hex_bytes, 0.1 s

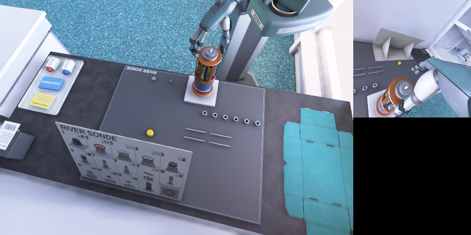R 104 428 418, 6 99 -14, -91 0 -42, 96, tips 15 -12 123, 24 106 124, 7 106 125. Base. Camera 732, -2 93 36, 100 2 0

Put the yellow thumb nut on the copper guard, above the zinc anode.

8497E17A38048007E43948008338008007C08008007DA800800800800
